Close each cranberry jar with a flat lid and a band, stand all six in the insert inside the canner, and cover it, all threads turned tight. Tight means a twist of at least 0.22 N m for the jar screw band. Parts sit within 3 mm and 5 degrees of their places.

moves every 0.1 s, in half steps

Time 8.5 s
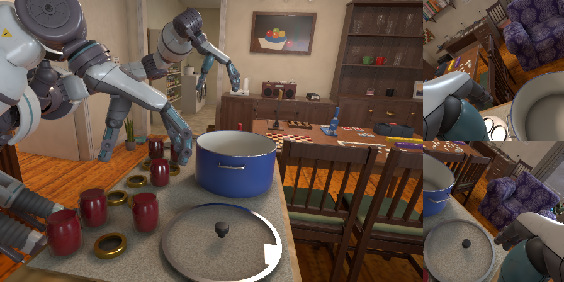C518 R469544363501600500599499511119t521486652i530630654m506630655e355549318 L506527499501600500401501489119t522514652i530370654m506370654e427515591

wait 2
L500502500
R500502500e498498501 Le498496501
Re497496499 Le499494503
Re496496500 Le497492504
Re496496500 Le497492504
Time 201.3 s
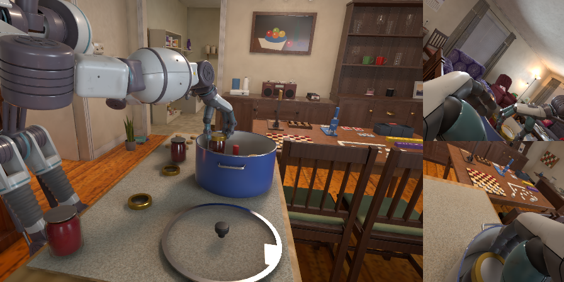C518 R509571481500600501579499561063t520515653i533598655m509598655e419512373 L486545553484525405404517521085t521495653i533390654m509390654e361563629

R502552499e495522504
R502532499e497514504
R496524502e496512502 L498502501
R498508501
hold
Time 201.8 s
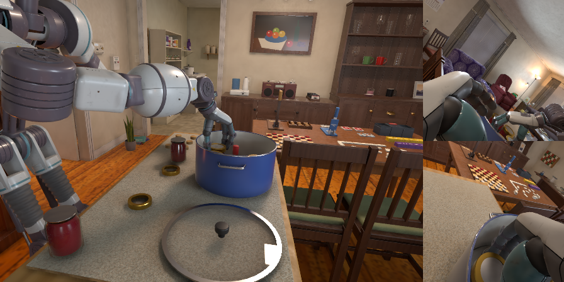C518 R509580481501600502579498561063t520515653i533598655m509598655e418516374 L486544553484525405404517521085t521495653i533390654m509390654e361563629

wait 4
Rt501518498i499492499m500492498
Rt501500500i500499500m500499500
Rt500499500i500501500m500501500
R500494500
R500482500t499500500i500501500m500501500
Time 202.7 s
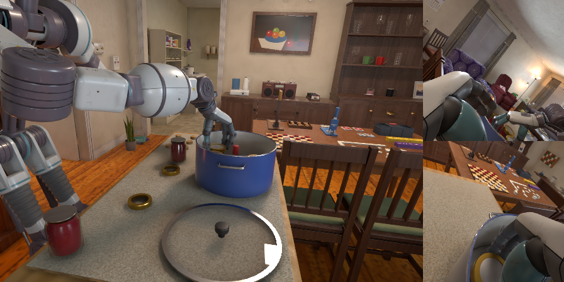C518 R509580480501600502579498561067t520512653i533600655m509599655e418516374 L486545553484525405404517521085t521495653i533390654m509390654e361563629

R500466500500498500500i500501500m500501500
R500442500500496500500t500497500i500505500m500505500
R496424500500488500500t501496500i500506500m500507500
R467416496500462500500t501498500i500504500m500505499
R434426492498432501500t501500500
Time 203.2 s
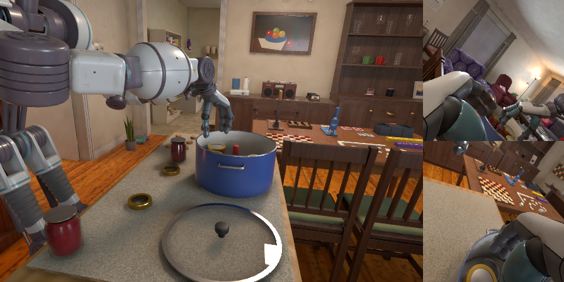C518 R505563480501600501566498575075t521509653i533605655m509606655e418509371 L486545553484525405404517521085t521495653i533390654m509390654e361563629

R400464490498416501500e477480462
R381504488501412502500t501501500e471508467
R374540487500412504500e471532476
R379554487500412504500e480540490
R391576490500410504500e491546509
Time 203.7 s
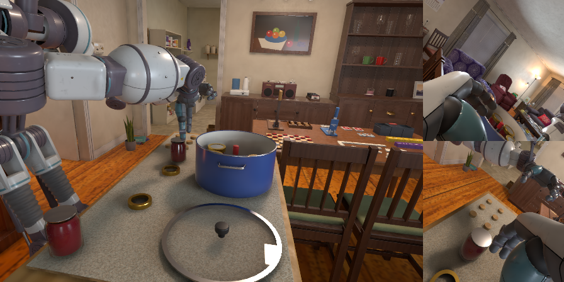C518 R474568477501600501492500600075t521510653i533605655m509606654e411511363 L486545553484525405404517521085t521495653i533390654m509390654e361564629

R410592492500414504500e503548525
R444594498500432504500
R475588499497456504500
R494554501497478504500
hold
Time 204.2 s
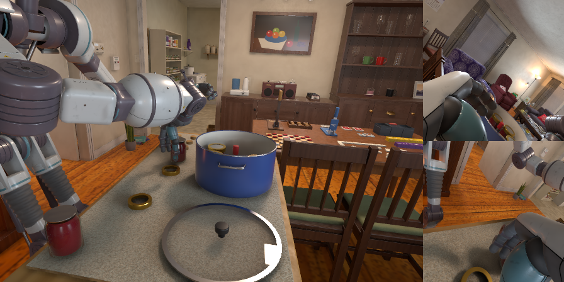C518 R465587476499600500450499587075t521510653i533605655m509606654e412522369 L486545553484525405404517521085t521495653i533390654m509390654e361564629

hold
R497500499500500500500
hold
hold
hold
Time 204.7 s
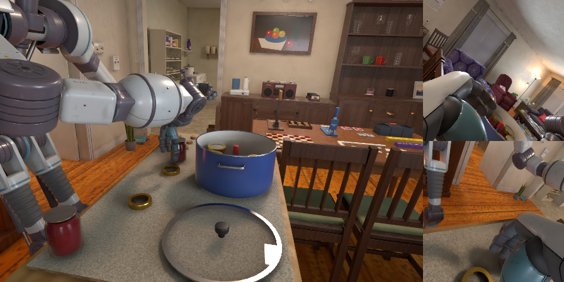C518 R464587476499600500450499587075t521510653i533605655m509606654e412522370 L486545553484525405404517521085t521495653i533390654m509390654e361563629

hold
R502526499499500498500t500499500i500502500m500502500
R504550500
R503564501e496524511
R504558500t500499500e497518508
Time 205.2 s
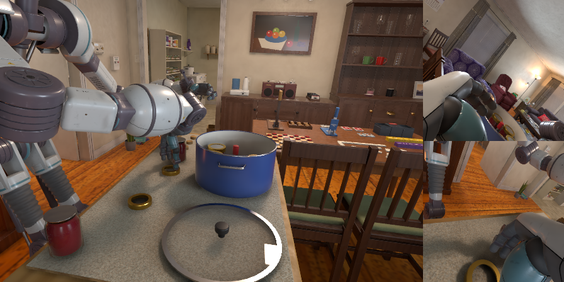C518 R465596476500600500450500587077t521510653i533607655m509607654e412526371 L486545553484525405404517521085t521495653i533390654m509390654e361564629

R502546499
R497534499
R500518500
R500512500
R500508500
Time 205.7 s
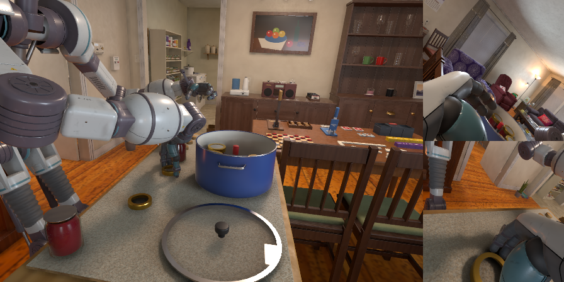C518 R465603476500600500450500587077t521509653i533607655m509607654e411529373 L486544553484525405404517521085t521495653i533390654m509390654e361563629

hold
Rm500500501
hold
Rt500502500i500499500m500499501
R500504500t500505500i500496500m500495501
R500502500m500495500
Rt500505500i500496500m500495500
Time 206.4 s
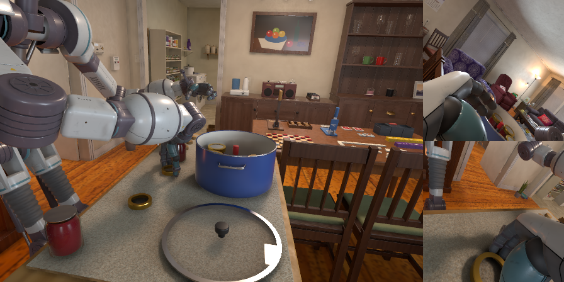C518 R465603476500600500450500587071t521512653i533603655m509605655e411529373 L486545553484525405404517521085t521495653i533390654m509390654e361564629

Rt500504500i500496500m500495500
Rt500504500i500496500m500495500
Rt500499500i500501500
Rt500499500i500501500m500495500
Rm500495500
Rm500495500
Rm500495500
Rt500503500i500499500m500499500
Rt500507500i500497500m500497500
Rt500508500m500497499
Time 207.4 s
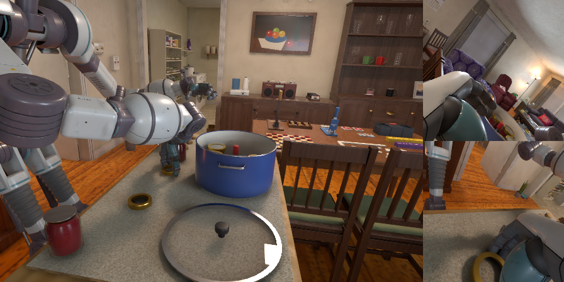C518 R465603476500600500450500587067t521514653i534602655m509601655e411529373 L486544553484525405404517521085t521495653i533390654m509390654e361563629

R501498497i500497500m500495499
R501474497498498501500t500507500i500496500
R500442500500488500500
R500422500500460500500e535456519
R499422503500430500500e556450547
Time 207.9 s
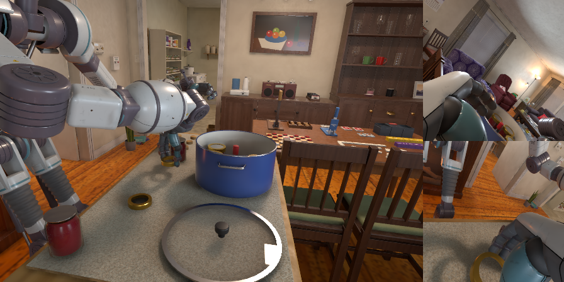C518 R465593476500600500440500580066t521514654i534601655m509601654e414524373 L486544552484525405404517521085t521495653i533390654m509390654e361563629

R500424518498410501500e571452575
R497428535498404501500e574454593
R496438553496402502500e574456609
R495444564496402502500e569456620
R490460571496404502500e561462624
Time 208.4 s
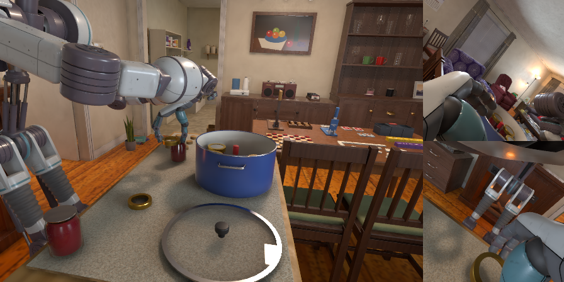C518 R464575487500600501400500499066t521514654i534601655m509601654e432512397 L486545553484525405404517521085t521495653i533390654m509390654e361563629

R492464575498404501500e555442620
R491470578498404501500e554392623
R493470579497406499500e548352628
R494474571497422499500e529382612
R492482562498446501500e512444585
